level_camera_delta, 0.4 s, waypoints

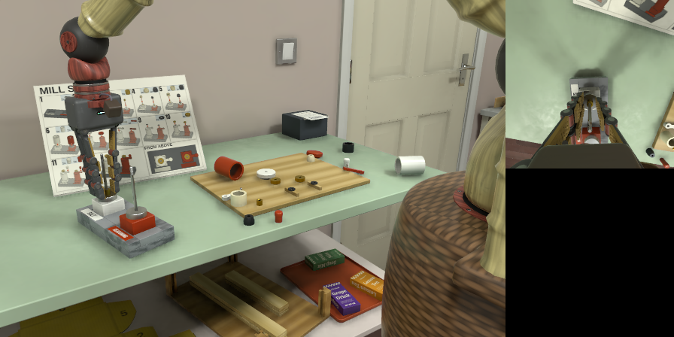R -301 310 797, 0 100 0, 71 0 71, 25. Camera 1253, -1 33 94, 100 2 0

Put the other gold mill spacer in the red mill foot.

R504396501500498500505
